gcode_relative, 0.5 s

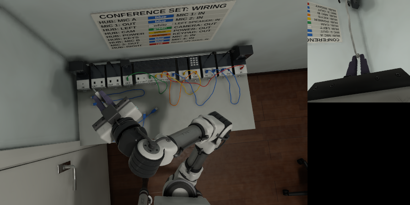R 574 260 740, 64 61 -47, -69 73 0, 10. Base. Camera 489 109 1319, 13 1 -99, 4 -100 0

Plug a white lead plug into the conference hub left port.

G91 G1 X0.0 Y0.0 Z0.0 A0.0 B0.0 C0.0 S0.0
